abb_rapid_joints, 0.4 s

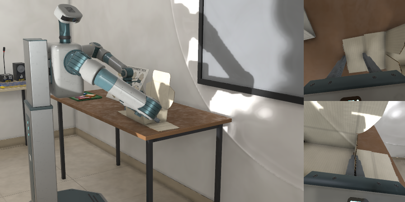R joints 53 38 -92 130 -1 -89 89, 573 -122 20, 80 6 -60, 7 -100 0, 2. L joints 93 47 -118 114 83 -63 72, 531 247 14, 0 -5 -100, 8 -100 5, 68. Torso joints 656. Base. Camera -465 -2239 652, 42 88 -21, 90 -43 0
T_ROB_R: MoveAbsJ [53.0,37.7,-91.9,130.0,-1.5,-88.8,89.1], vmax, fine, tool0;
T_ROB_R: g_MoveTo 2.4;
T_ROB_L: MoveAbsJ [93.5,46.7,-117.7,113.7,82.5,-63.1,72.3], vmax, fine, tool0;
T_ROB_L: g_MoveTo 67.9;
Set_torso [655.9];
Set_base [0.0,0.0,0.0];

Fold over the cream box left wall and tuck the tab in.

T_ROB_R: MoveAbsJ [53.0,37.3,-91.9,129.4,-0.2,-89.2,89.0], vmax, fine, tool0;
T_ROB_R: g_MoveTo 0.0;
T_ROB_L: MoveAbsJ [94.3,46.0,-118.1,114.0,83.4,-62.1,72.7], vmax, fine, tool0;
T_ROB_L: g_MoveTo 66.5;
Set_torso [654.5];
Set_base [0.0,-0.1,0.0];
